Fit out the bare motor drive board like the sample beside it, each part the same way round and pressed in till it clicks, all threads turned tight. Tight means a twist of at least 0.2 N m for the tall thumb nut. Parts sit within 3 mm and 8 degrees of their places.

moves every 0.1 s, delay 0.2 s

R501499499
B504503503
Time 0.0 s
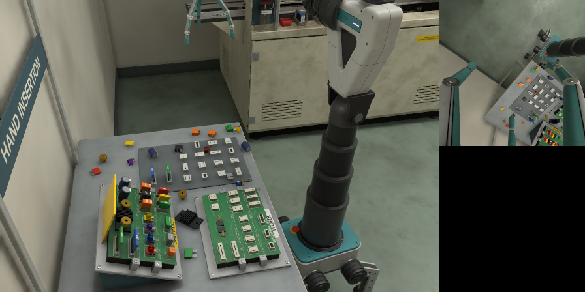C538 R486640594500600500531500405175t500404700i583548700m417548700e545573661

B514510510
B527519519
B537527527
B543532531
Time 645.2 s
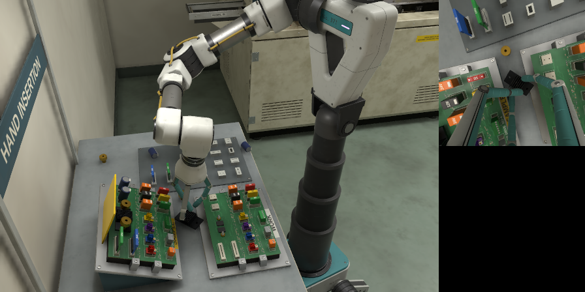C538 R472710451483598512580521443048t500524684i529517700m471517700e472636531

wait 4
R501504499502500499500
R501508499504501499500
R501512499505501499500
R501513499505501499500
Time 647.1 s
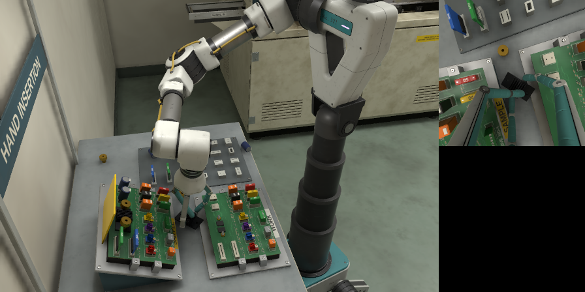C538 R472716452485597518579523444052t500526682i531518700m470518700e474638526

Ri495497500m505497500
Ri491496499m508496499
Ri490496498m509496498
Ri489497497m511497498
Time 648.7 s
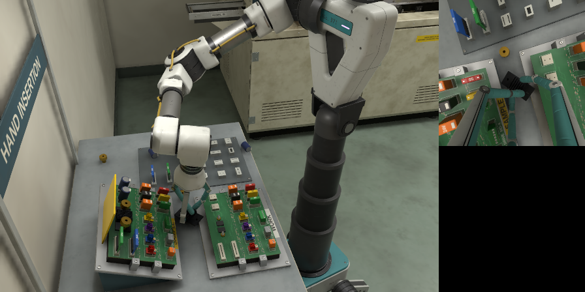C538 R472713452485597518579523443042t500526682i524514700m476514700e473637527

hold
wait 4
R502492500500498500500
R503487499500496499500
R504486498500492498500
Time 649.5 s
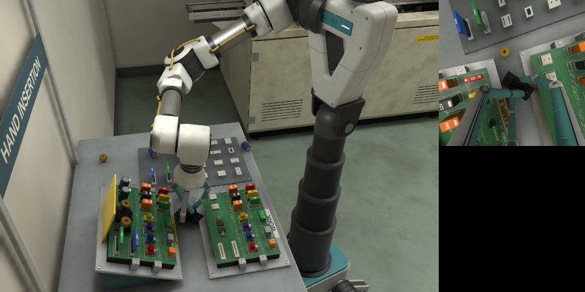C538 R472712452485597518579523443042t500526682i524514700m476514700e473637527

R506490497500488497500
R507494496500485496500
R508496496500482496500
R508496495500480495500
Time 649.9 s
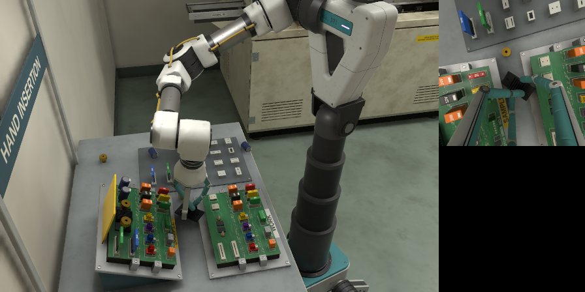C538 R473709451486597517584521449042t500526682i524514700m476514700e472635527

R509496495499478495500
R510495494499477495500
R511495494499475495500
R512495494498473495500
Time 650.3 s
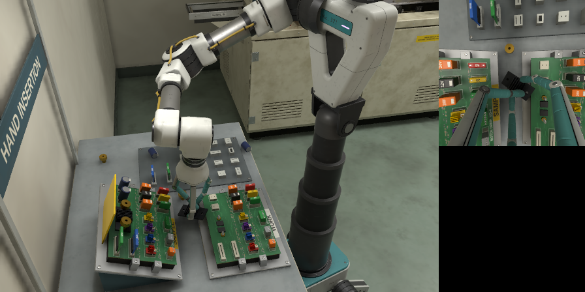C538 R475708450487598515592517465042t500526682i524514700m476514700e471634527

R511495494498471495500
R512494493498470495500
R513494493498468495500
R514494492498467496500
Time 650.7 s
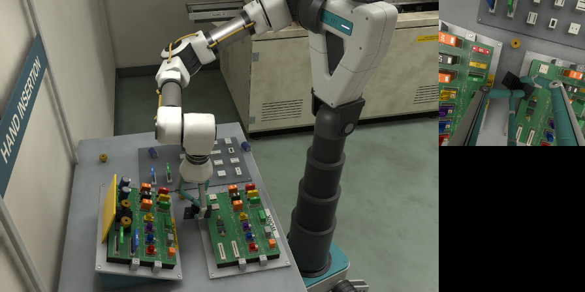C538 R479707447489599509599511496042t500526682i524514700m476514700e470632528

R514494492497466496500
R514494492497466497500
R513494492497466497500
R513495493497468497500
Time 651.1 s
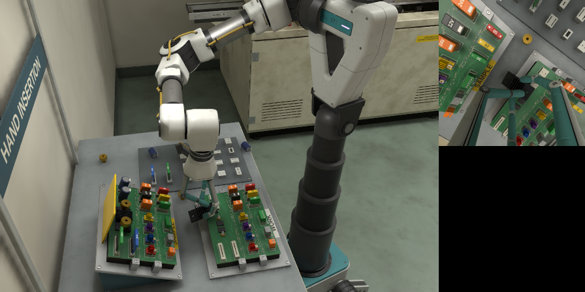C538 R483706445492600504595506531042t500526682i524514700m476514700e469630529

R513495493496469498500
R512495493496470498500
R512495493496471499500
R511495493496472499500
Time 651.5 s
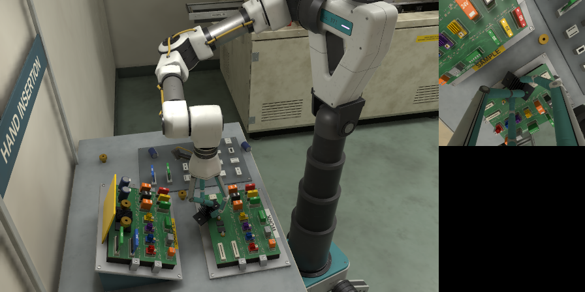C538 R487704442495600498577505563042t500526682i524514700m476514700e469629530

R511495494496472500500
R511495494496474500500
R511495495496475501500
R510496494496476501500
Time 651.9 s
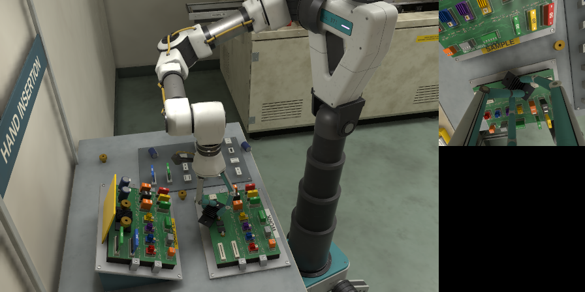C538 R490703440498600492554508584042t500526682i524514700m476514700e468627531

R510496494497477501500
R509496495497478501500
R509496495497479501500
R509496495497480501500
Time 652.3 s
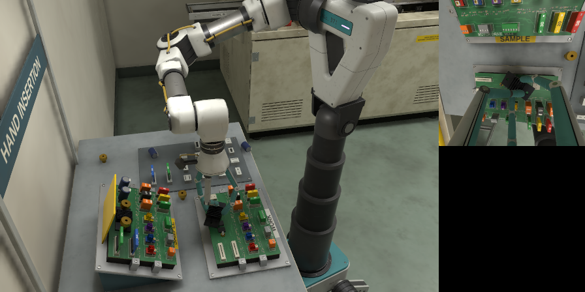C538 R493702438500599488529512595042t500526682i524514700m476514700e468626532

R508496496497482501500
R508497496497483502500
R507497496497484502500
R507497496497484502500
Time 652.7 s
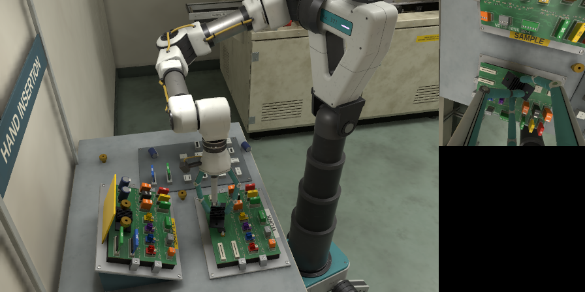C538 R496701436502599484507515599042t500526682i524514700m476514700e467626532

R506498496497486501500
R506502497497488501500
R505506498498490501500
R504511499
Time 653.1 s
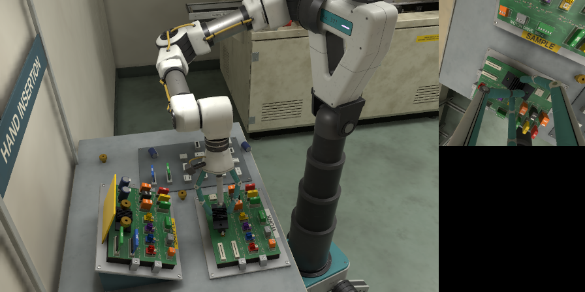C538 R498700435503598482489519598042t500526682i524514700m476514700e467625532

R502513499
R502511499
hold
hold
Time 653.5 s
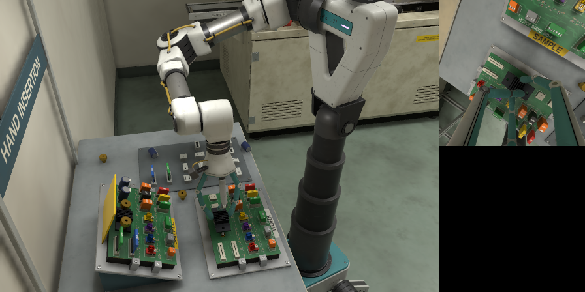C538 R499703434504598480481520596042t500526682i524514700m476514700e467626532

hold
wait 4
R501500500500499501500
R501501500
R501502499
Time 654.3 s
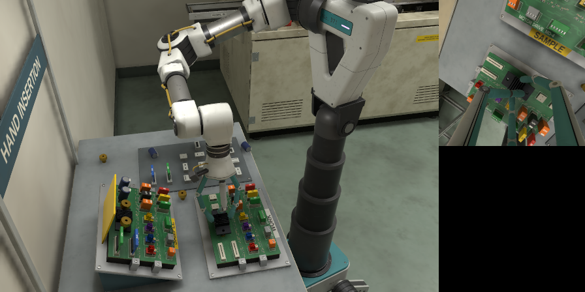C538 R499705434504598480481520596042t500526682i524514700m476514700e468627532

R501502499
R501502499
R502502500
R502503500
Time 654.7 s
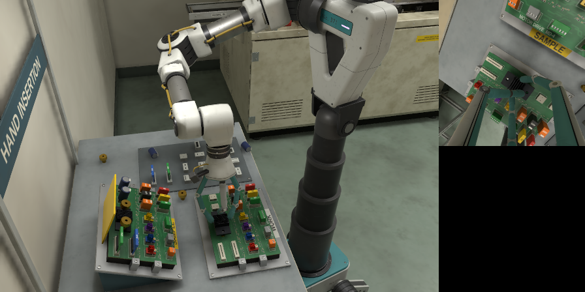C538 R499706434504598480480520596042t500526682i524514700m476514700e468627532

R502504500
R501505500
R501505499500499500500
R501505499
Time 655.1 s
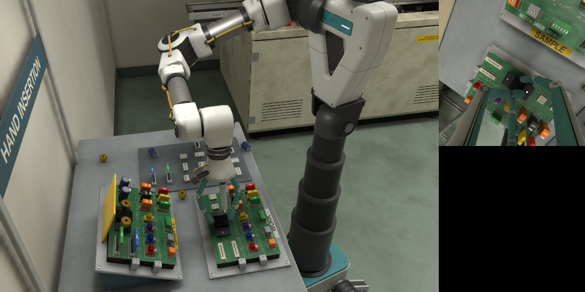C538 R499707434504598480480520596042t500526682i524515700m476514700e468628532

R502504499
R502503500
hold
hold
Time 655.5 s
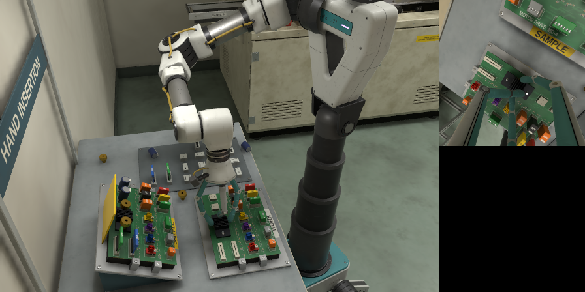C538 R499709434504598480479520596042t500526682i524515700m476515700e468629532

Ri507504500m493504500
R501501499
Ri507505500m492505501
Ri503502500m495503500
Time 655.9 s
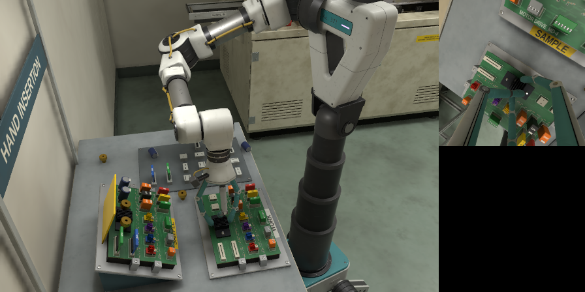C538 R499709434504598480479520596043t500526682i525516700m476515700e468629532

Ri500499500m498500500
Rm500499499
hold
hold
hold
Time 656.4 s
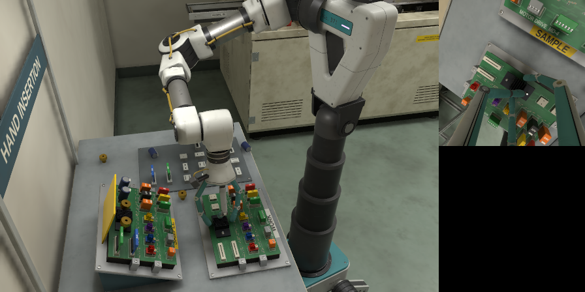C538 R499709434504598480479520596052t500526682i531518700m469518700e469629532

R501477500
R502459500
R501459500
R502474500
hold
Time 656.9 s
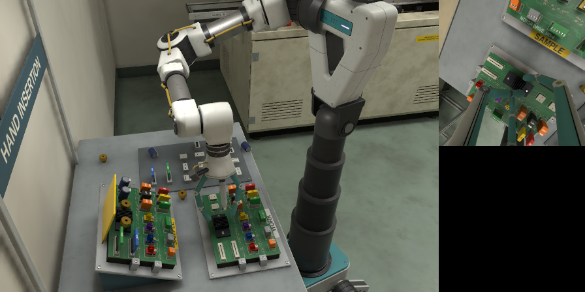C538 R499704434504598480479520596052t500526682i531518700m469518699e468627532

hold
hold
hold
Rt500495504i503501500m498501501
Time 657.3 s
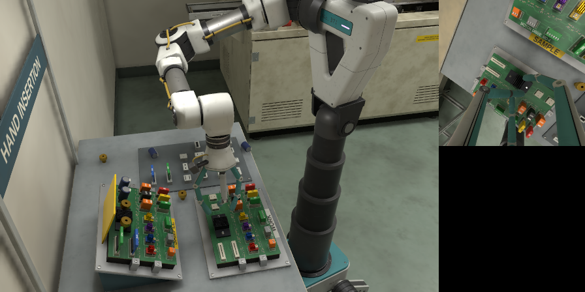C538 R499698434504598480479520596052t500526682i531518700m469518699e467624532

Rt500468517i515508503m485509504
Rt500432524i531518503m466519504
Rt500405515i537521501m461522501
Rt500426503i535521497m465520496
Rt500460495i523513496m479512495
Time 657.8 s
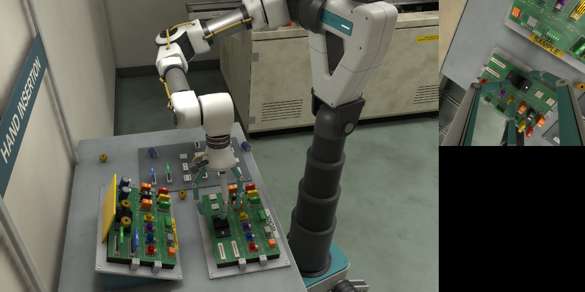C538 R499698434504598480479520596089t500474705i554531704m445532704e467624532

Rt500476494i512507497
hold
Rm499501500
Rt500498498i498499499m503498500
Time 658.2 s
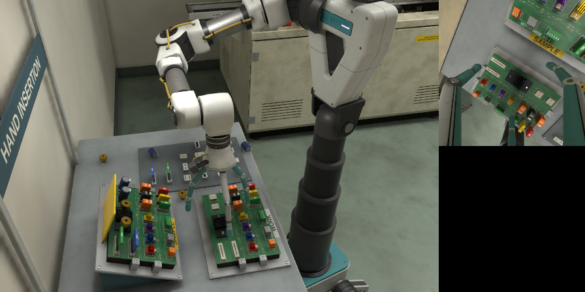C538 R499698434504598480479520596175t500409701i583548700m417548699e467624532

Rt500512504i489494504m511494504
Rt500512504
Rt500512503i489494503m511494503
Rt500512503i489494503m511494503
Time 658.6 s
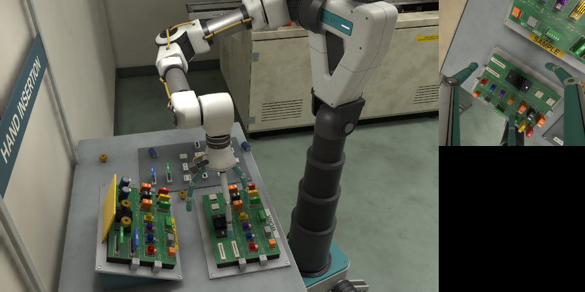C538 R499698434504598480479520596165t500410702i577545701m423544701e467624532

Rt500512503i489494503m511494503
Rt500512502i489494502m511494502
Rt500513502i489493502m511494502
Rt500513501i489493501m511494501
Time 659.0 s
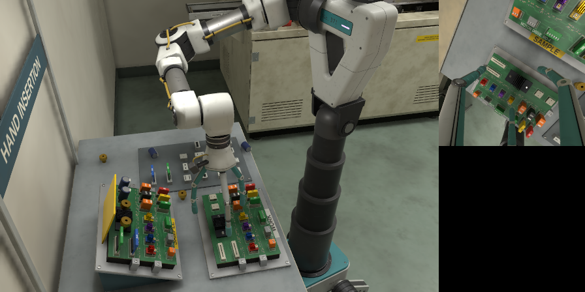C538 R499698434504598480479520596134t500426706i563537705m437537705e467624532

Rt500513501i489493501m511493501
Rt500513501i489494501m511493501
Rt500512500i489494500m511493500
Rt500509500i489494500m511494500
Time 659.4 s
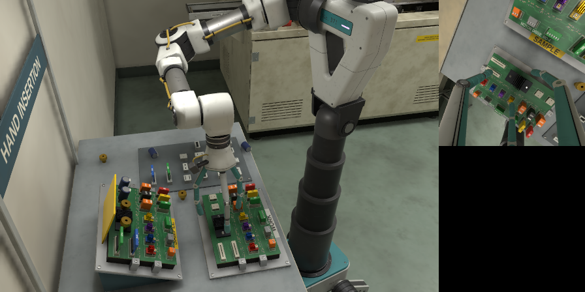C538 R499698434504598480479520596105t500441707i551529707m449530707e467624532

Rt500505499m508495499
Rt500497498i504502498m496502498
Rt500497498i496497499m505497499
Rt500507499i494497499m507496499
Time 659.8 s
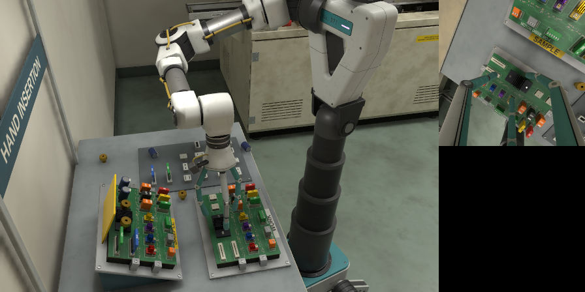C538 R499698434504598480479520596076t500454707i538522707m463521706e467624532

Rt500511499i491495499m510495499
Rt500511499i494497499m506497499
Rt500506499i496498499m504498499
Rt500505498i496498498m503498498
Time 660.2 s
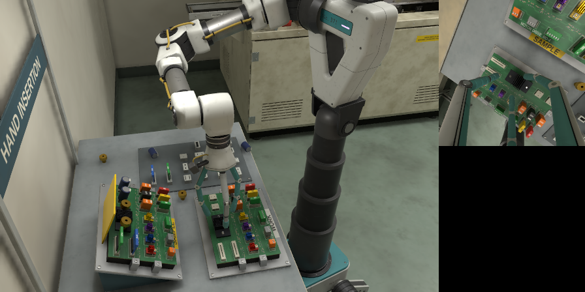C538 R499698434504598480479520596063t500460705i532519705m469518705e467624532

Rt500505498m503498498
Rt500504498i497498498m503498498
Rt500505498i497498498m503498498
Rt500505498i496498498m504498498
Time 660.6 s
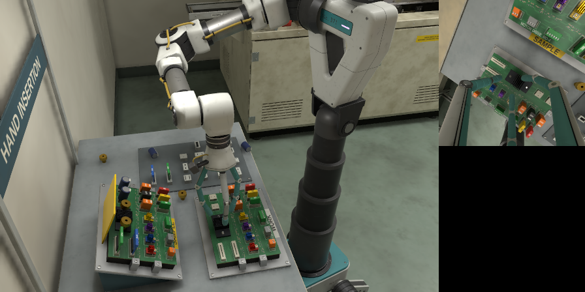C538 R499698434504598480479520596051t500468703i528516703m473516703e467624532

Rt500505498i496498498m504498498
Rt500504498i496498498
hold
hold
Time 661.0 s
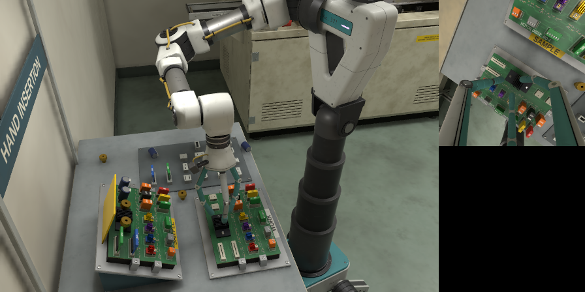C538 R499698434504598480479520596040t500474700i523514701m478513700e467624532

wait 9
R492500512501494502500
R481501525503488503500
R467506542506480505500
R459510554508474505500
R453514561509470505500
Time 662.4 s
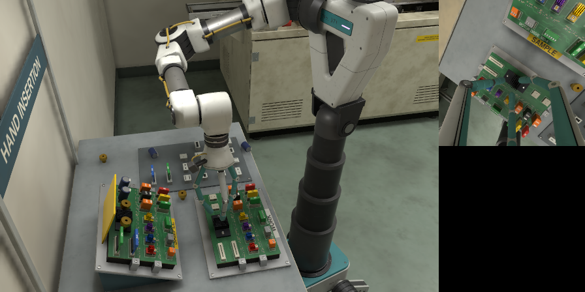C538 R497698437503598481474519595037t500476699i521513699m478513700e466623535

R452515563510469505500
R453514560509470504500
R459514554509473503500
R469516541507479502500
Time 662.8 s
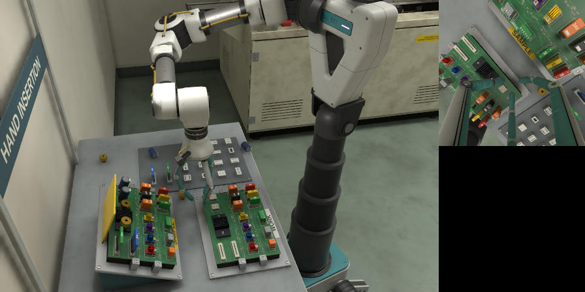C538 R482702456502600491446509584037t500476699i521513699m478513700e464619549

R480518527505486502500
R491514513
R497508505
hold
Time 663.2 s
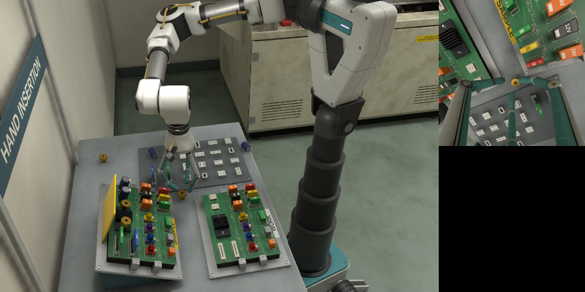C538 R470708471501600499426501568037t500476699i521513699m478513700e465617558

hold
hold
hold
hold
hold
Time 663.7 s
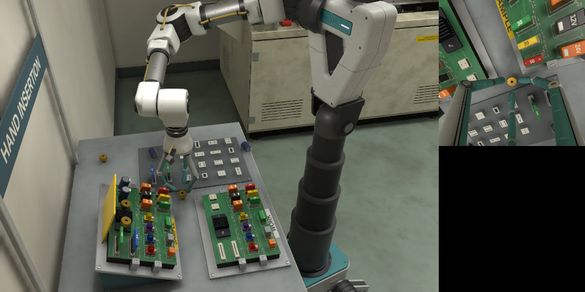C538 R469710472500600500425500566037t500476699i521513699m478513700e465617559

R501504500
R501510500
R501514500500499500500
R501515500
R501513499
R501510500500500500500
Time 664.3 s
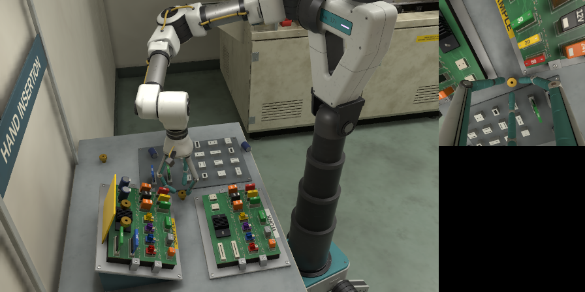C538 R469713473500600500425500566037t500476699i521513699m478513700e465619559

hold
R502502500
Ri501500500
Ri502500501
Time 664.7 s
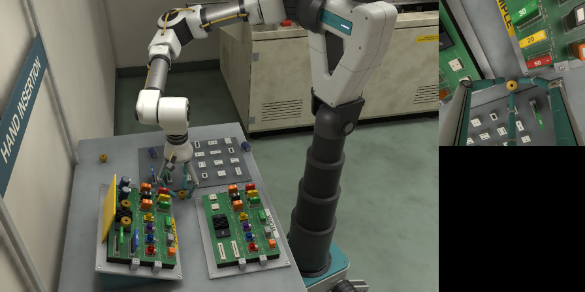C538 R469717473500600500424500565036t500476699i520512699m478513700e466620558

Ri503500501
R501499499i501500501
Rt500504501i495497500m506497500
Ri495498501
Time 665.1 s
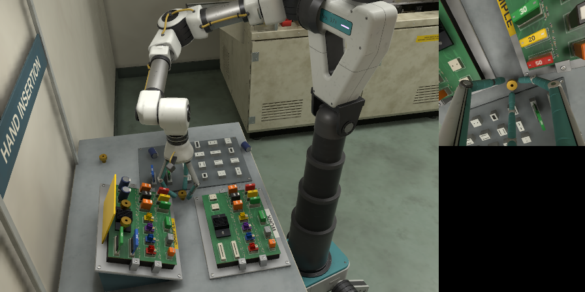C538 R469717473500600500424500565037t500476699i521512700m478513700e466621558

Rt500505501m506496500
Rt500507500m506496500
Rt500507499
Rt500506499
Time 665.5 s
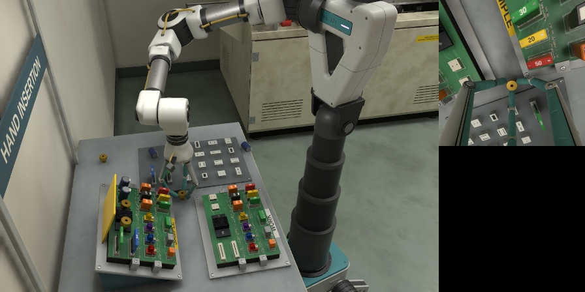C538 R469717473500600500424500565025t500480700i517510701m485509700e466621558

Rt500508498m506496498
Rt500509498i498499500m507493497
Rt500510497m508491496
Rm507490496
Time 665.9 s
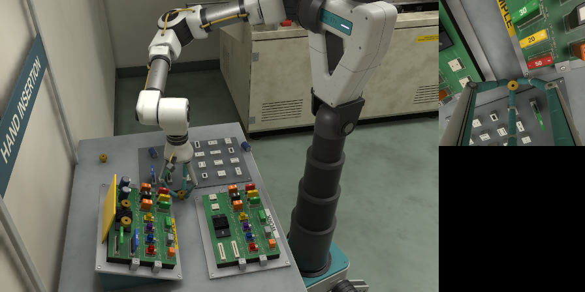C538 R469717473500600500424500565021t500485700i517511701m487509700e466621558

Rt500509497m507489497
Rt500510497m506488497
hold
hold
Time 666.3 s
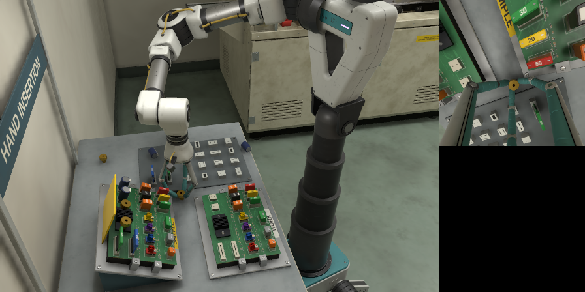C538 R469717473500600500424500565020t500487700i518512702m487507700e466621558

Rt500493502m499510502
Rt500489503m495512503
Rt500488503m495512503
Rt500498500m499510500
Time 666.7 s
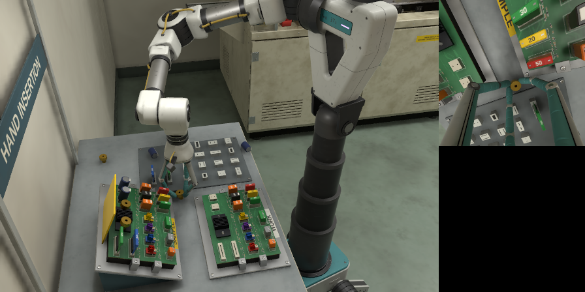C538 R469717473500600500424500565019t500488699i520512702m487502700e466621558

Rt500504499m505506498
Rt500506498m510501497
hold
hold
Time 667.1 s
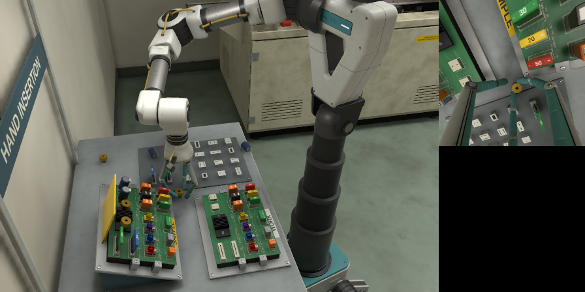C538 R469717473500600500424500565026t500484700i518509702m484515701e466621558

Rt500501500i489496497m503489499
Ri488497497m503489499
Rm504489498
Rm508493497
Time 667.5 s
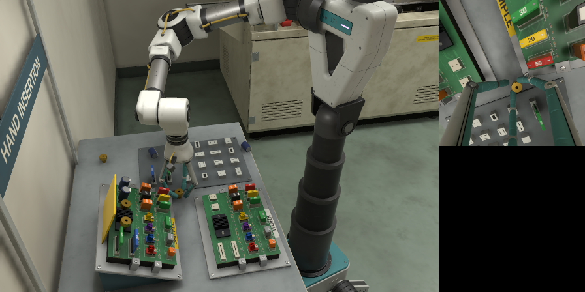C538 R469717473500600500424500565021t500487699i517508701m484508700e466621558

Rm512498497
Rm514501497
hold
hold
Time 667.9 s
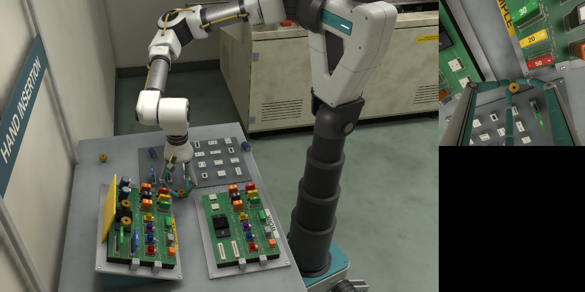C538 R469717473500600500424500565019t500487699i515508701m483501700e466621558

hold
R501498499
hold
hold
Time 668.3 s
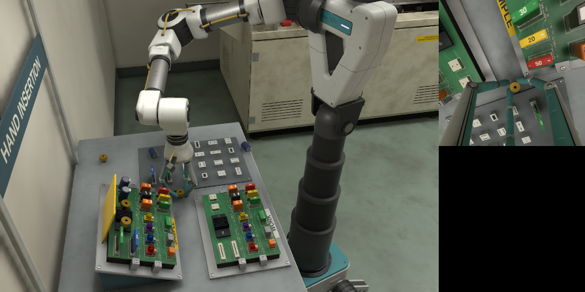C538 R469717473500600500424500565019t500487699i517509701m485502700e466621558

Ri491496497m505506499
R502498500i489496497m506506499
Ri488497497m507505499
Ri487499496m512502497
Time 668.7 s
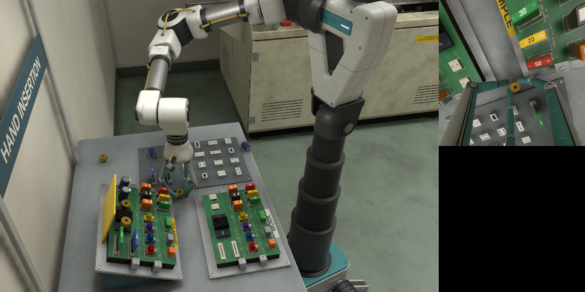C538 R469717472500600500424500565020t500487699i517508701m484505700e466621558

Ri487500496m514501496
Ri486501496
hold
hold
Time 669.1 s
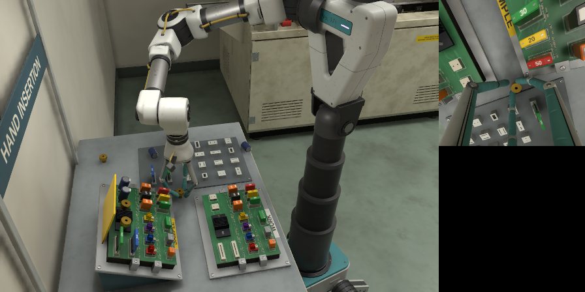C538 R469717473500600500424500565021t500487699i516507701m484511701e466620558

hold
R501495500
R501491500
R501487499
R501487499
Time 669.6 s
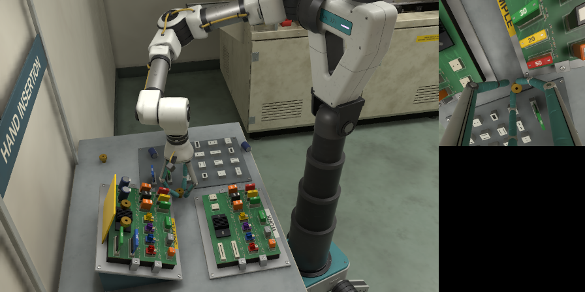C538 R469716473500600500424500565021t500487699i515508701m484513701e466620558

R501490499
hold
hold
hold
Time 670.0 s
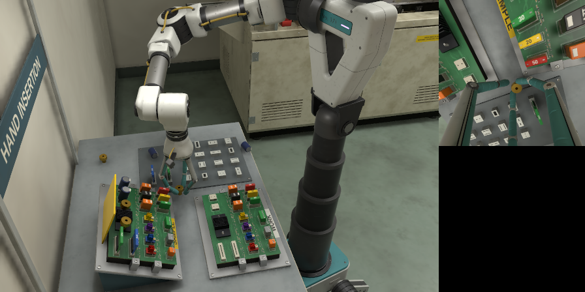C538 R469713472500600500424500565021t500487699i515508701m484513701e465619559

hold
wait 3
R503485497500497500500
R506473493500494500500e496487497
R513470482500485500500e494485487
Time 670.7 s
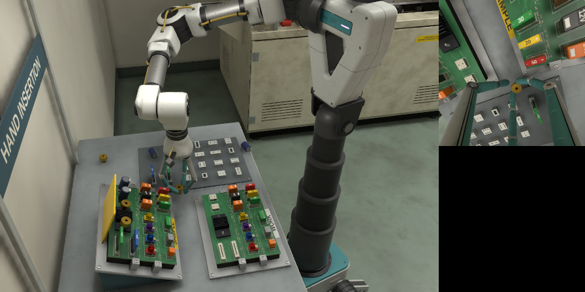C538 R469713472500600500424500565021t500487699i515508701m484513701e465619559

R521477473500477500500
R526484464500470500500
R529487461500467500500
R530487460500465500500
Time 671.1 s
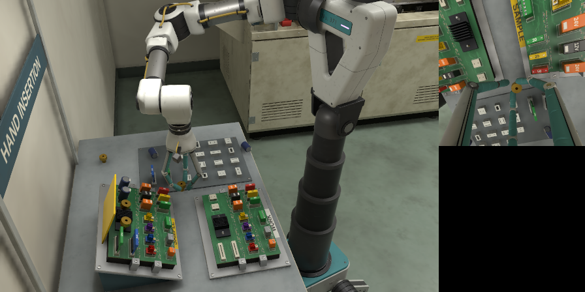C538 R473705467500600500414500551021t500487699i515508701m484513701e464615555

R530488460500465500500
R529488460500465500500
R529488459500466500500
R529488460500466500500
